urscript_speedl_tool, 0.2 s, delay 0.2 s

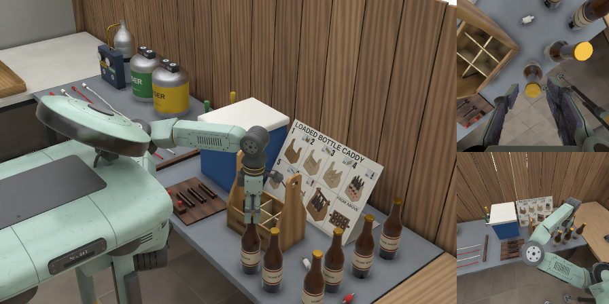R 73 1026 1319, -1 100 0, -4 0 -100, 52. Base. Camera 1261, 0 53 85, 100 0 0

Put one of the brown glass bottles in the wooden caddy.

speedl(in_tool([-0.001, 0.002, 0.025, 0.00, 0.00, 0.00]), a=5)
rq_move(144)
set_base([0.000, 0.000, 0.00])
